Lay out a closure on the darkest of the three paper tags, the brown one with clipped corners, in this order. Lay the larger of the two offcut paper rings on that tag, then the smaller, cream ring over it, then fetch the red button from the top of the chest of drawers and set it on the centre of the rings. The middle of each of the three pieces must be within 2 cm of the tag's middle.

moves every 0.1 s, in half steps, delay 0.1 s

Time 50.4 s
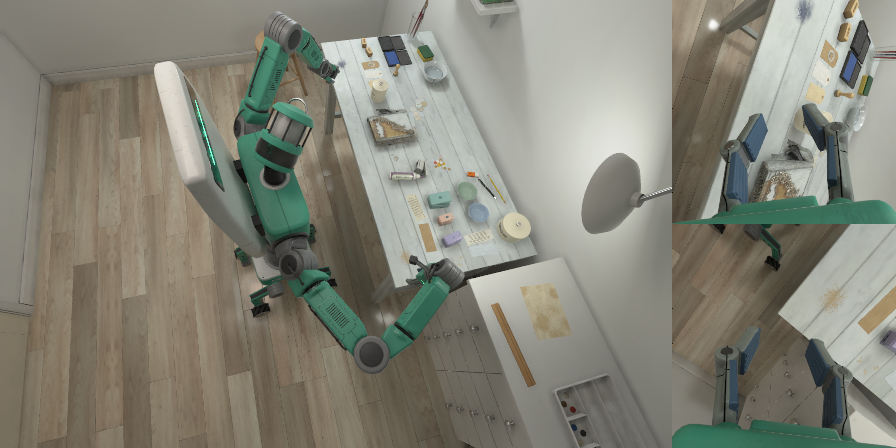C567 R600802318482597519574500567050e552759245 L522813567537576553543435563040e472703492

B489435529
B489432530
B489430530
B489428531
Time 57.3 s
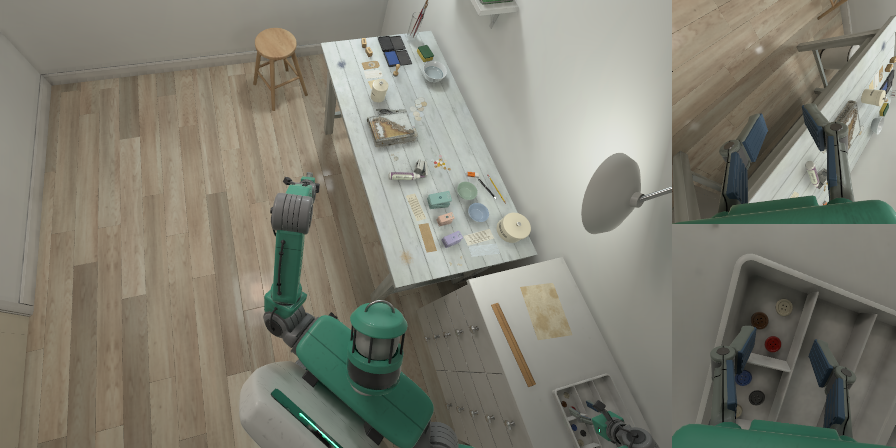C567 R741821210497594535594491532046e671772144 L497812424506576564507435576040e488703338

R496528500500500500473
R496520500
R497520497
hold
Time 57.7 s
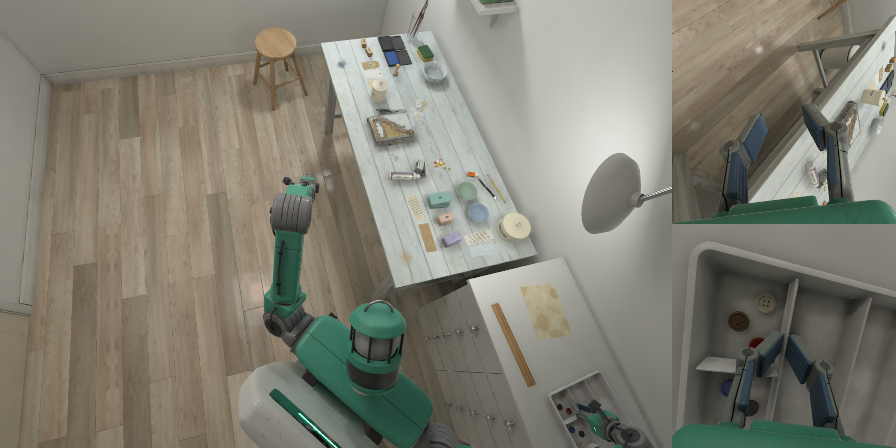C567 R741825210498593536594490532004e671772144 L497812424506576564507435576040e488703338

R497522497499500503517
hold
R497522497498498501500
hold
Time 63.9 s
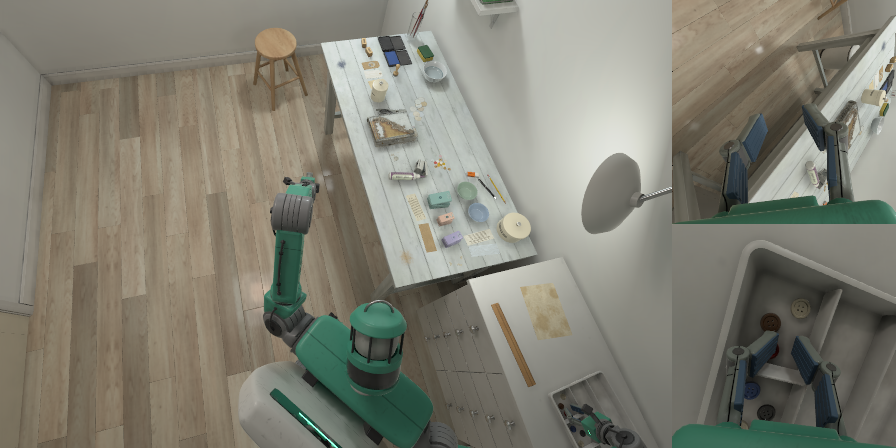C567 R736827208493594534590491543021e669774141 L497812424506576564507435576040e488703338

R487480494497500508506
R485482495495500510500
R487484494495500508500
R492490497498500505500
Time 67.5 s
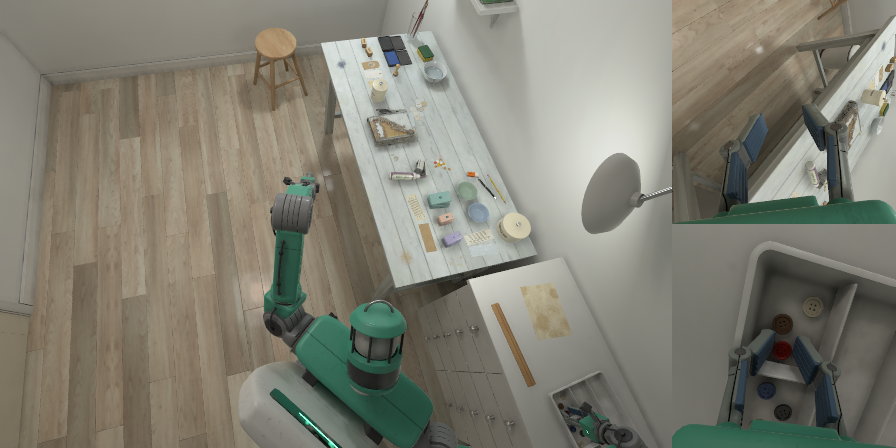C567 R733828206489595528593500537022e670774142 L497812424506576564507435576040e488703338

R496446500
R496432501
R496430501
R496442501
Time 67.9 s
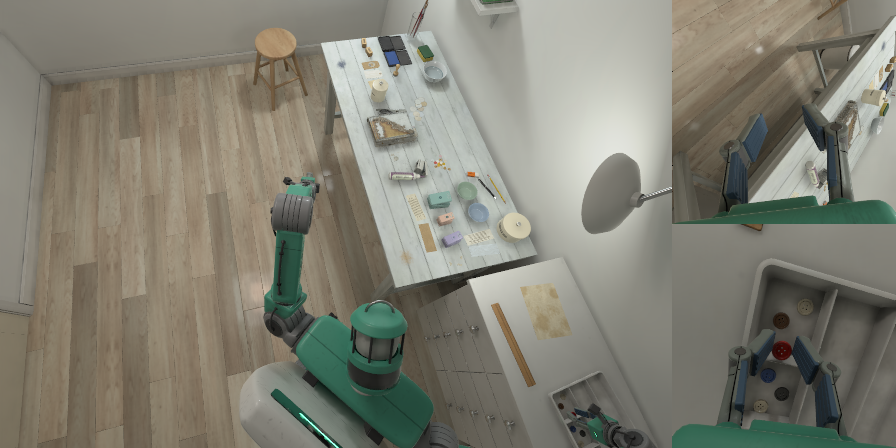C567 R733818206489595529593500537022e670773142 L497812424506576564507435576040e488703338

R497462499
hold
hold
R496496501
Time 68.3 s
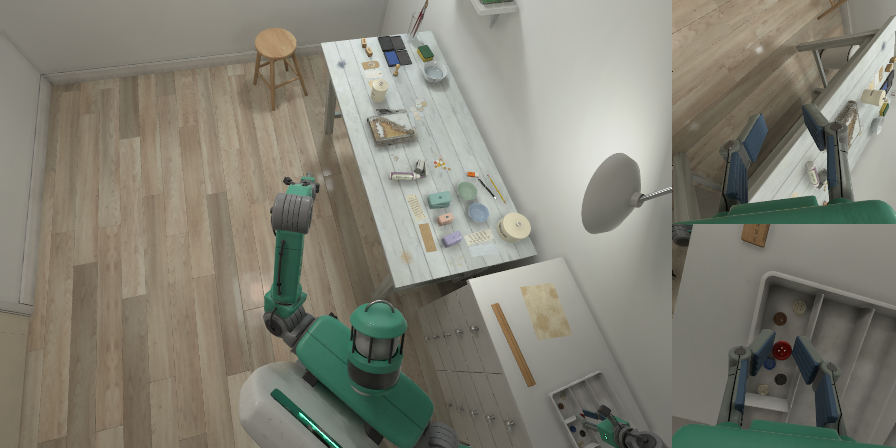C567 R733810206489595529593500537022e670771143 L497812424506576564507435576040e488703338

hold
hold
hold
R497496499 B502505503
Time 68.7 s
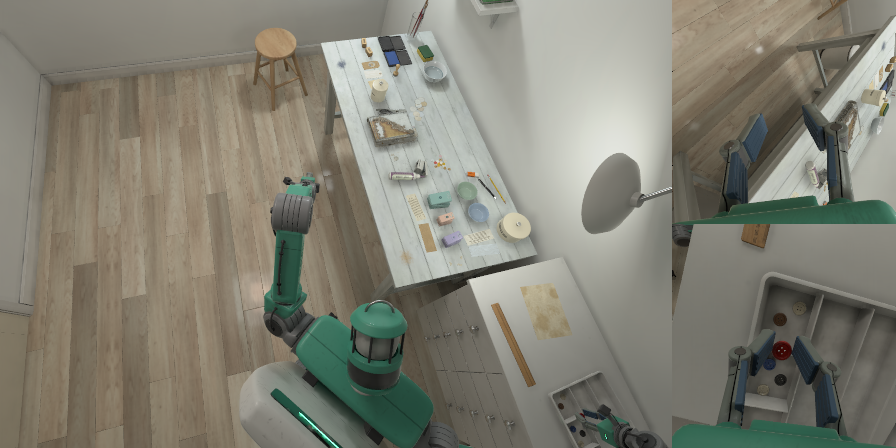C567 R733810206489595529593500537022e670771143 L497812424506576564507435576040e488703338

B505515507
B509526512
B512537517
B515546522
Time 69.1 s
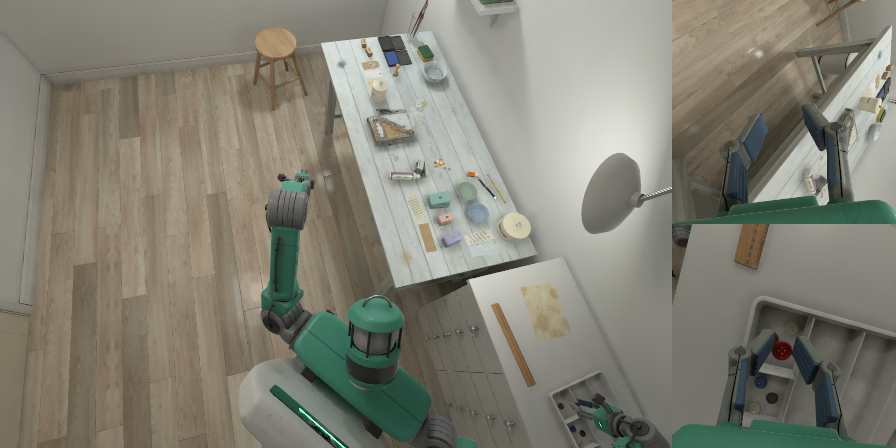C567 R729810221487595529592500540022e668771156 L486812430503576565504435576040e477704346

B517553525
B519558528
B520561530
B520562531
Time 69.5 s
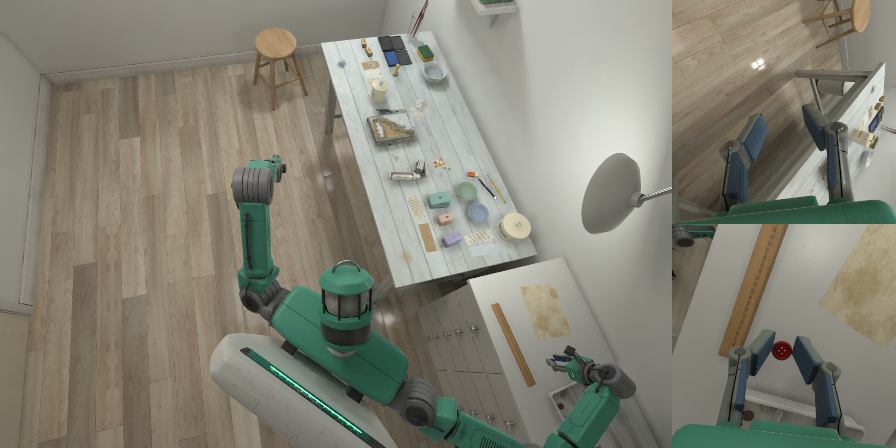C567 R716809255486595527589500546022e661771180 L458813446499576565499435576040e459704359

B520562531
B519561530
B518557528
B517551525
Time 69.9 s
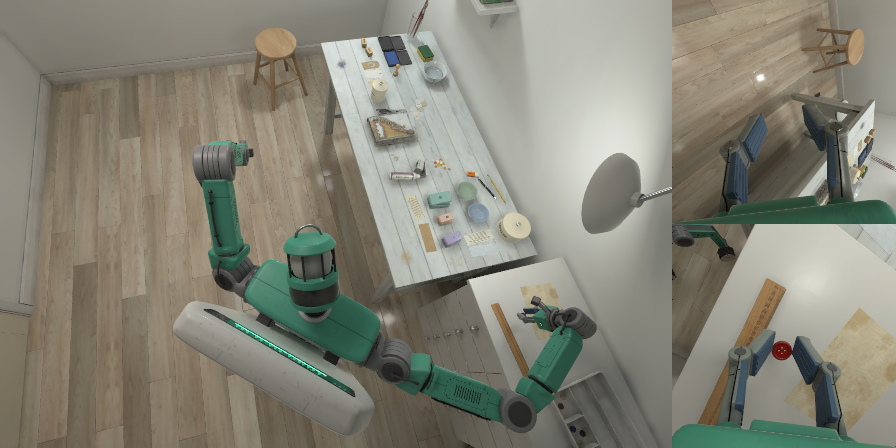C567 R695809298483595525583500555022e647771223 L419813463493576564491435576040e427703377

B515543521
B511534517
B508524512
B505514507
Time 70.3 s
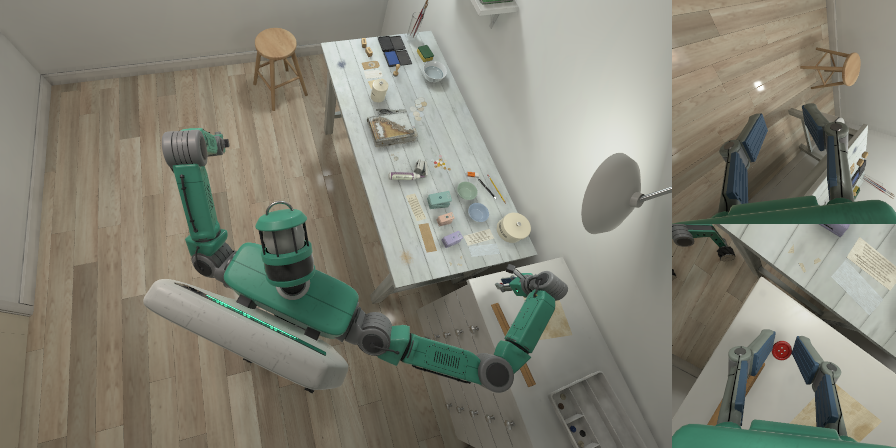C567 R682809319482595524581500559022e639771240 L399813470490577564487436575040e414703383

hold
B504501503
B510501507
B517503511
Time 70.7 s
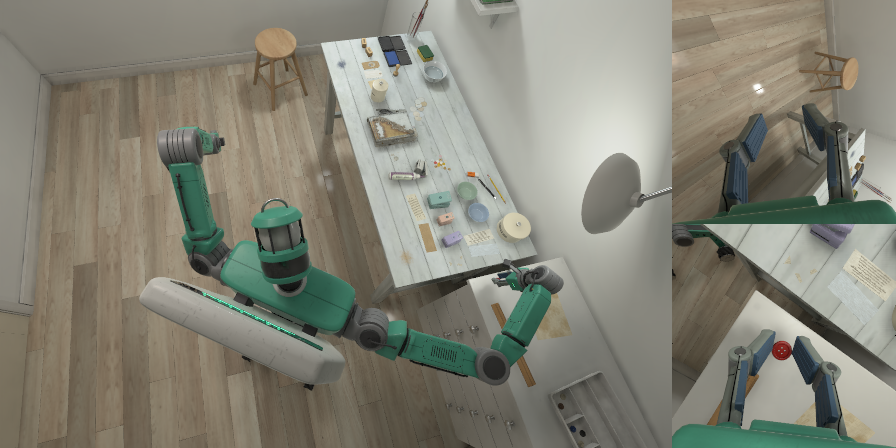C567 R682810325481595525580500560022e639771248 L397811471489576564486435575040e411703386

B523504514
B529505517
B535506521
B540507525
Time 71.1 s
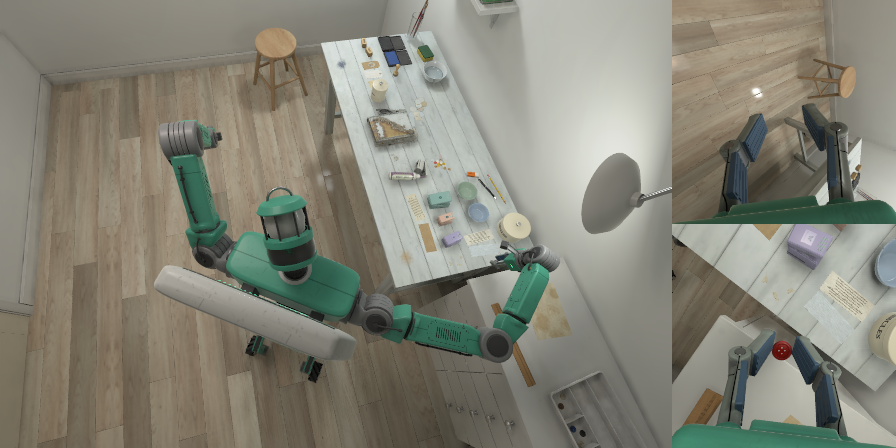C567 R683810344480595524577500564022e642771261 L391812477486576563483435574040e409703392

B545507528
B549507531
B553509534
B557510536
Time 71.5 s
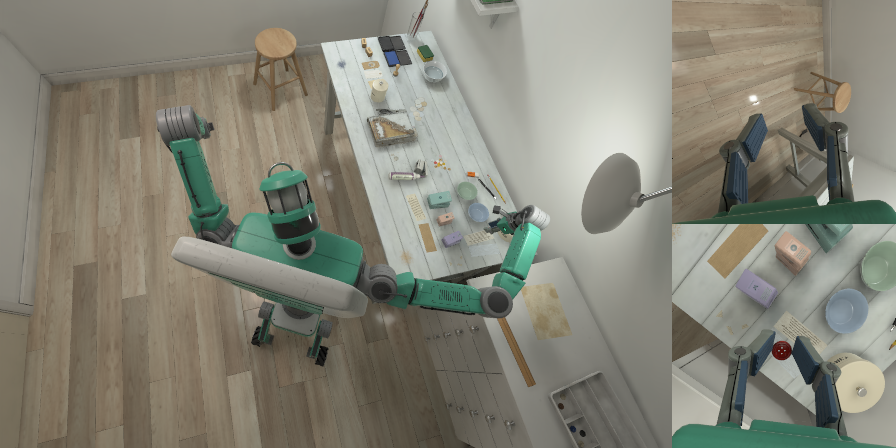C567 R682810387478595522570500571022e650771303 L379812490480576561475435572040e404703408

B562511538
B565511540
B567512542
B569513544
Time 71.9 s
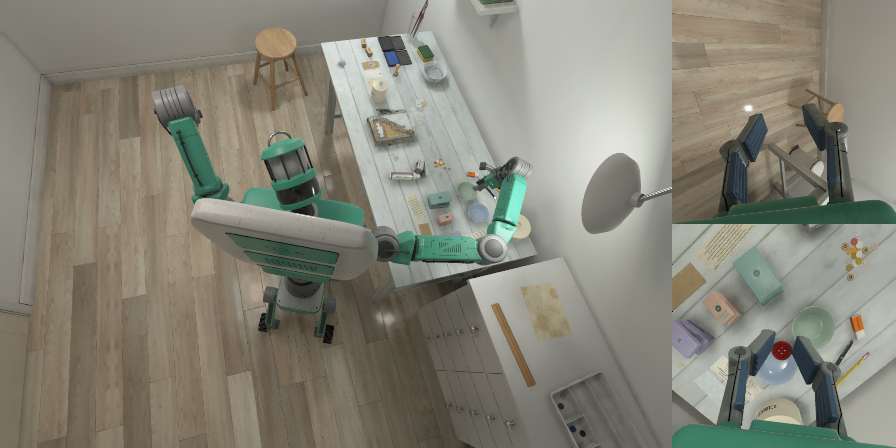C567 R677810431476595519562500578022e654771338 L364812502473576559468435569040e399703421

B571514545
B572514546
B572513546
B573513546
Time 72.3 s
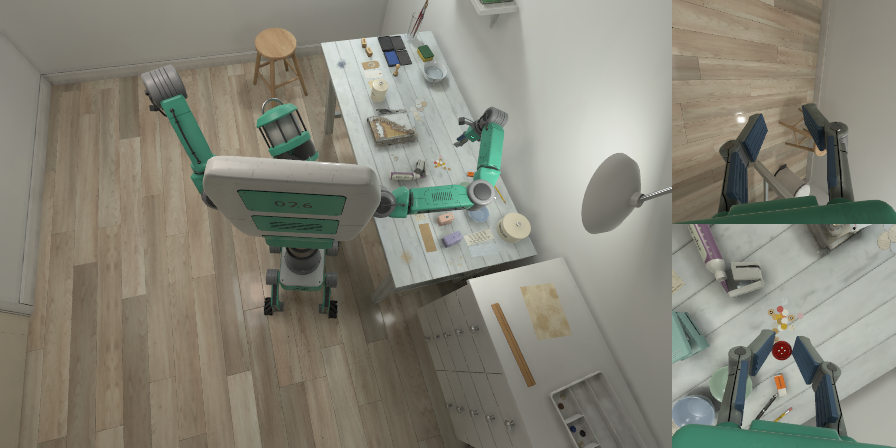C567 R663810487474595515551500586022e653771391 L343812515466576555459435564040e388703439

B573513546
B572513545
B570513544
B568513543
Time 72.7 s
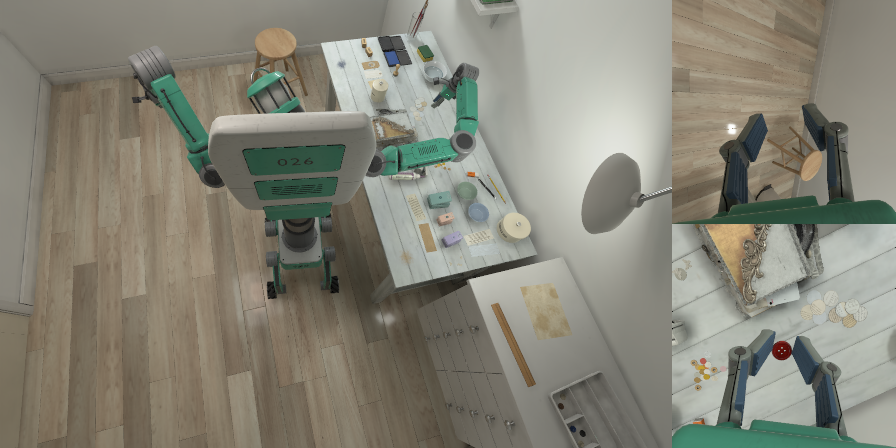C567 R638810547471595511537500593022e641771458 L318812526458576549450435557040e373703460

B566512542
B564512540
B560511538
B556510536
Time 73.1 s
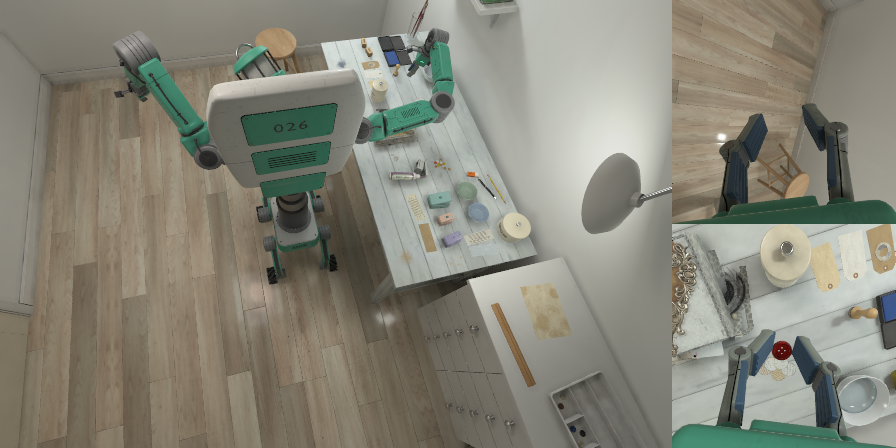C567 R615810587471595508527500596022e630771493 L300812531453576544444435551040e363703470

B552509533
B548508530
B544507527
B538506524
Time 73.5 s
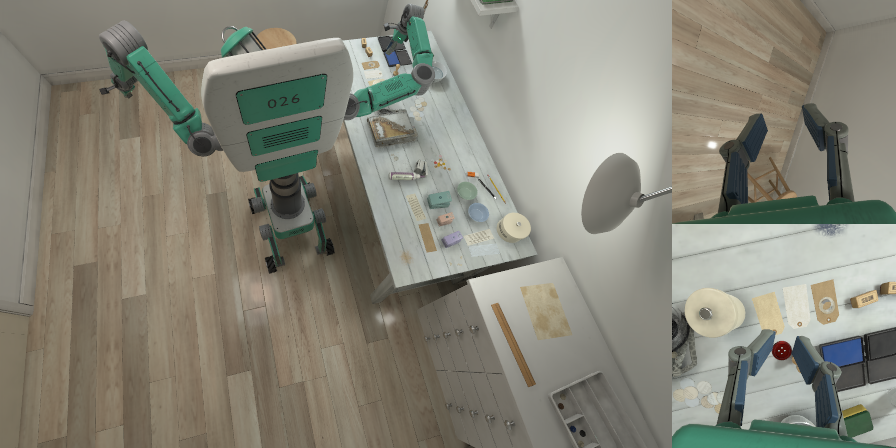C567 R591810620470595505518500598022e614771530 L283812534449576539439435546040e351703479

B533506521
B527505517
B521503513
B515502510
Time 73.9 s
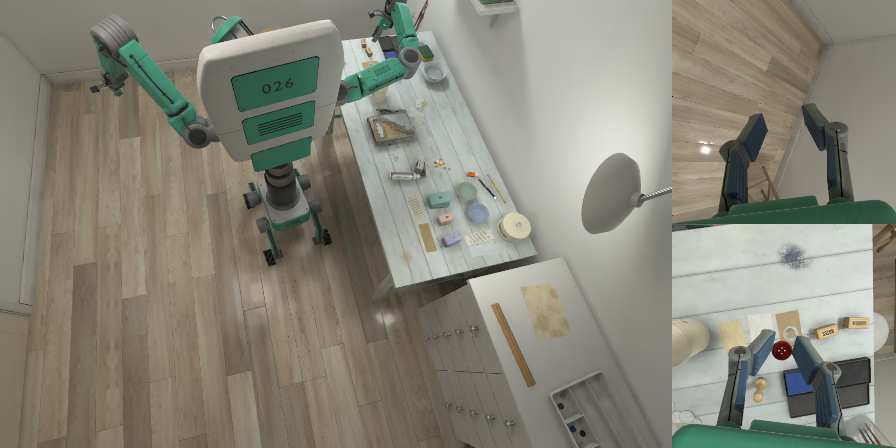C567 R575810639470595503512500599022e603771552 L272813535446576536436435542040e343703485

B509501506
hold
hold
hold
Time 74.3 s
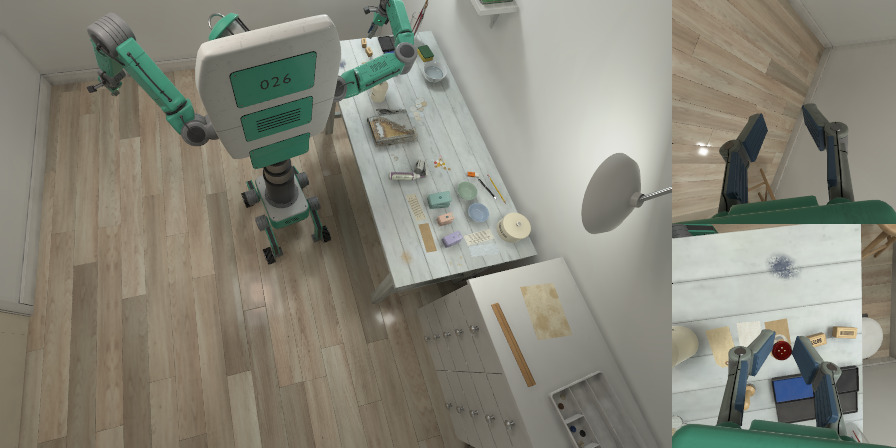C567 R572810644469595503510500599022e599771559 L270812535446576535436435541040e341703487

hold
hold
hold
hold
R504516499
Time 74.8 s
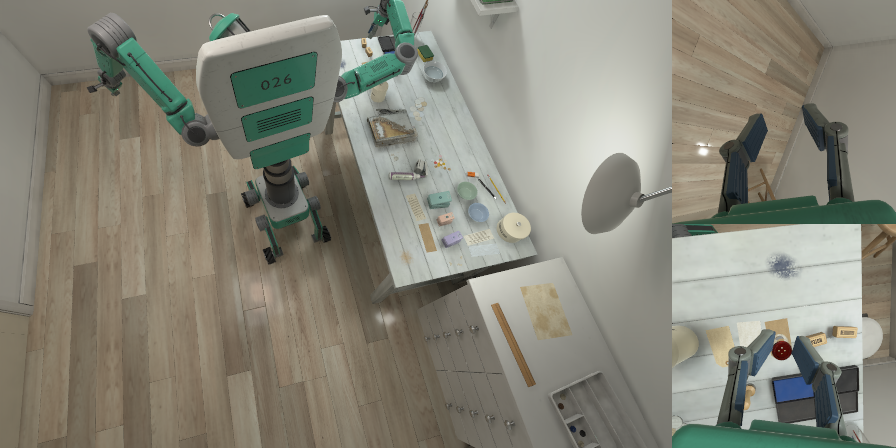C567 R572810644469595503510500599022e599771559 L270812535446576535436435541040e341703487

R511538500
R518562502
R522578502
R525588503
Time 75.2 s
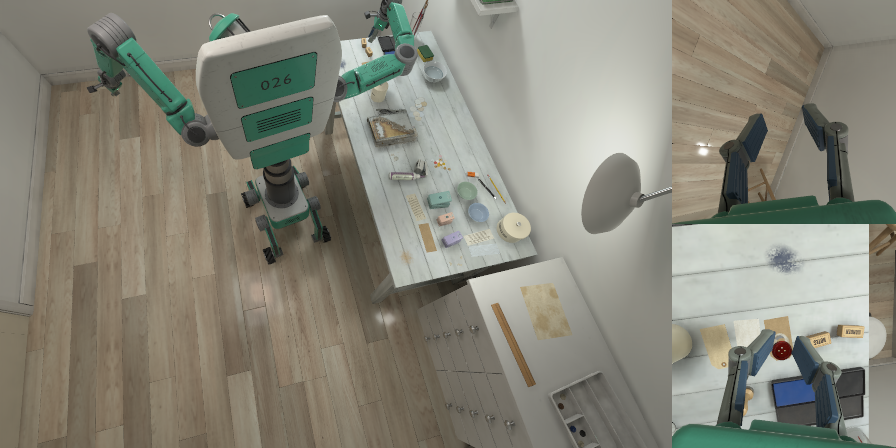C567 R574818644469595503510500599022e599773558 L270812535446576535436435541040e341703487

R523588504
R521586505
R519582504
R513574499
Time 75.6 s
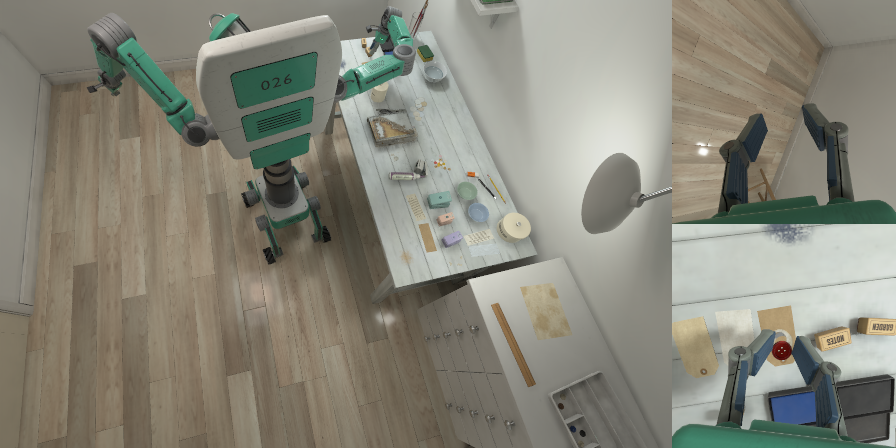C567 R579838646469595503510501599022e598774560 L270812535446576535436435541040e341703487

R506564498
R501544497
R499528498
R499516498
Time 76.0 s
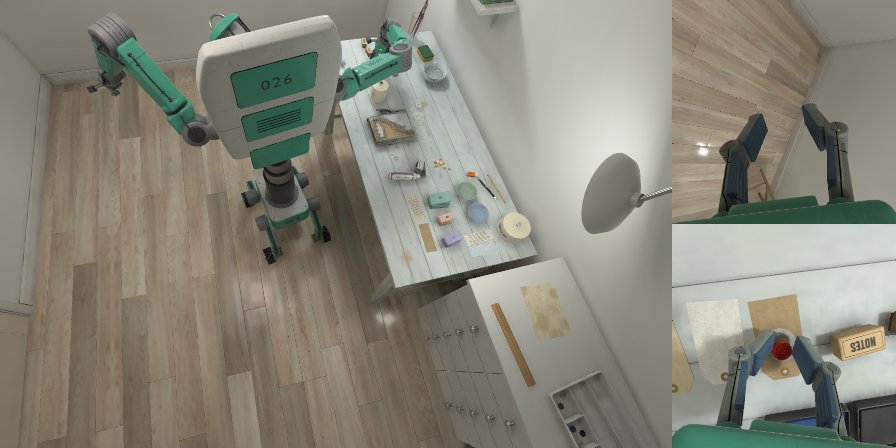C567 R581853646469595503510500599022e596774564 L270812535446576535436435541040e341703487

R499510496
R499502496
hold
hold
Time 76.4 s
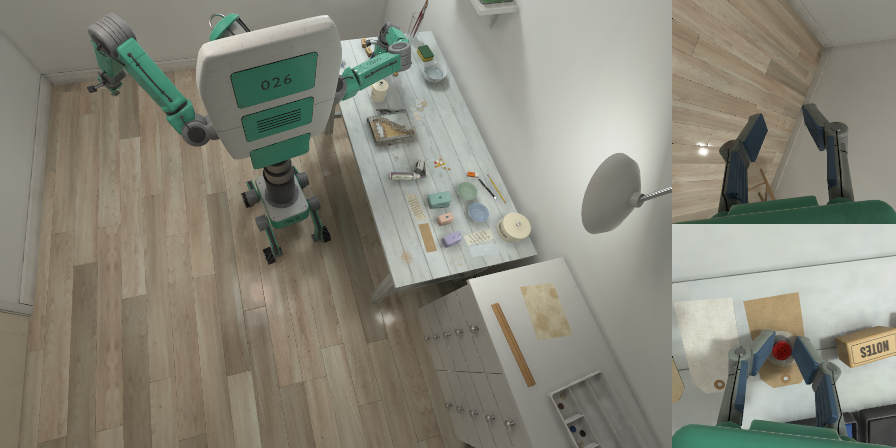C567 R581856646469595503510500599022e595774565 L270812535446576535436435541040e341703487

hold
hold
hold
hold
R499494498500500500510
R499494498500500500506
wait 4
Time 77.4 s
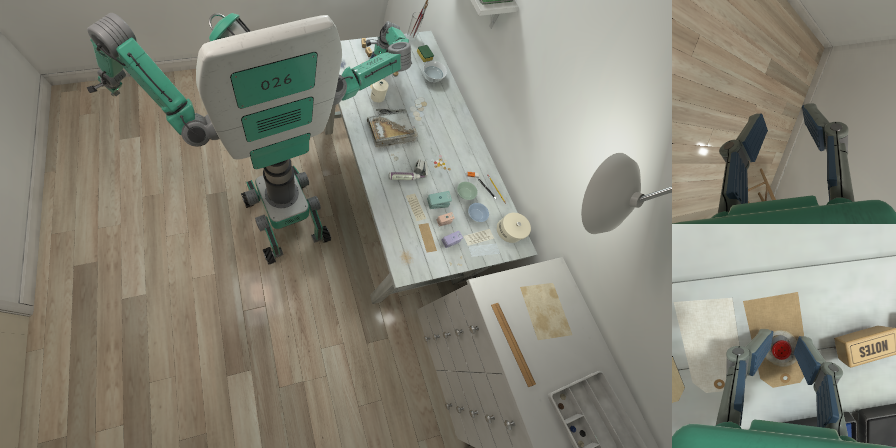C567 R581856646469595503510500599028e595774565 L270812535446576535436435541040e341703487

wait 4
R499488496
R499474496
R499454496
R499436498
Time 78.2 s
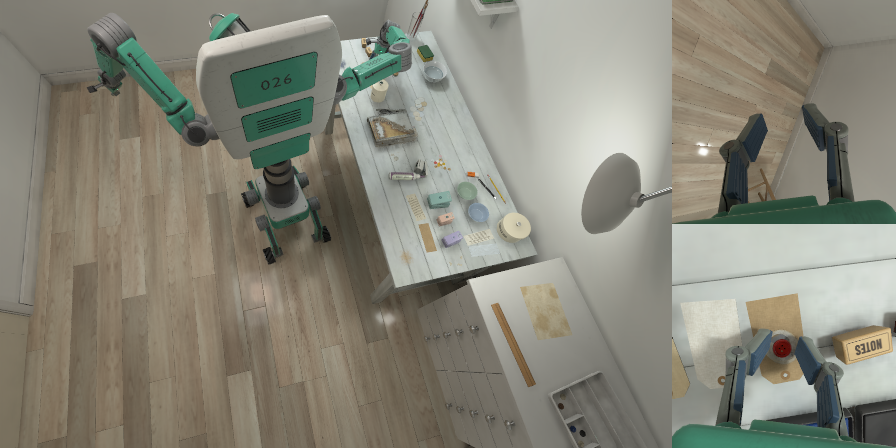C567 R581853646469595503510500599028e596774564 L270812535446576535436435541040e341703487

R495424493500500500526
R487414484
R483420479500500500540
R485440478500500500540
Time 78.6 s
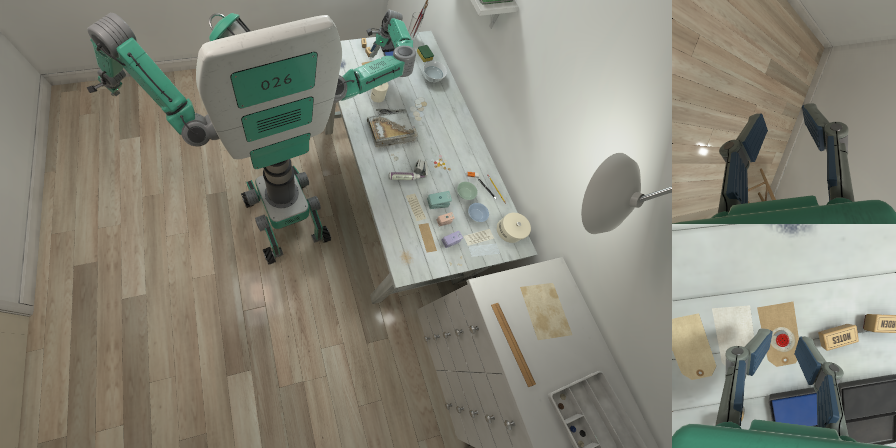C567 R579835644469595504511499599031e600775557 L270812535446576535436435541040e341703487

R490466485500500500539
R495484493
R499494496
hold
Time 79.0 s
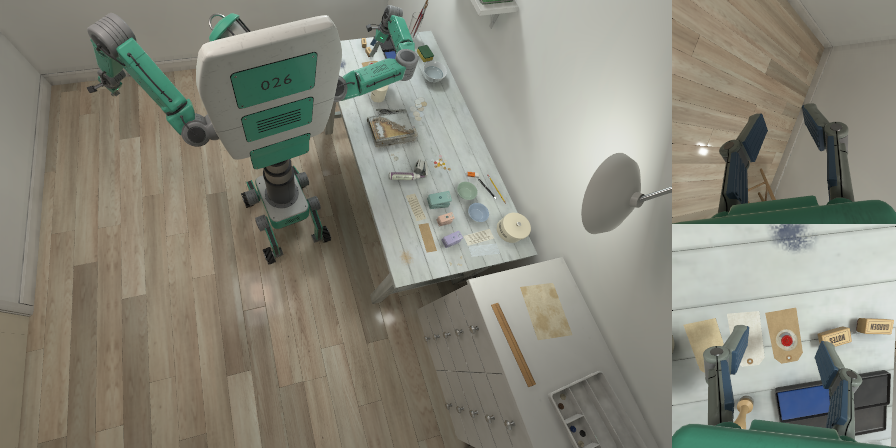C567 R578831642470595504511499599070e601776555 L270812535446576535436435541040e341703487

hold
hold
hold
hold
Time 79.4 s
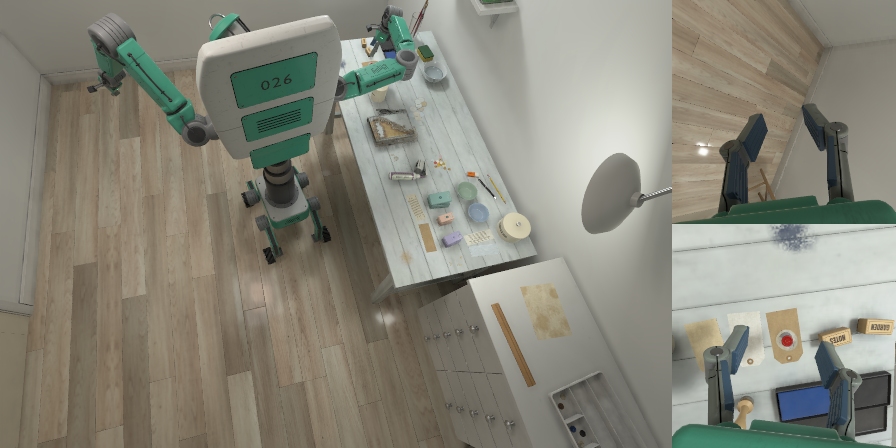C567 R578831642469595504511500599070e601776555 L270812535446576535436435541040e341703487

hold
hold
